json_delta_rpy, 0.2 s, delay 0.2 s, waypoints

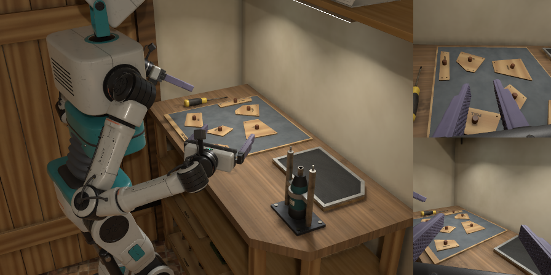R 265 -364 247, 81 58 -7, 58 -81 -6, 128. L 457 169 158, 78 -39 -49, -29 -92 26, 40. Camera -443 -1372 925, 47 74 -49, 84 -55 -3

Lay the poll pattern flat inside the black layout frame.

{"left": {"position": {"x": 4.5, "y": -1.3, "z": -3.8}, "rotation": {"roll": 1.1, "pitch": 7.8, "yaw": 12.3}}}
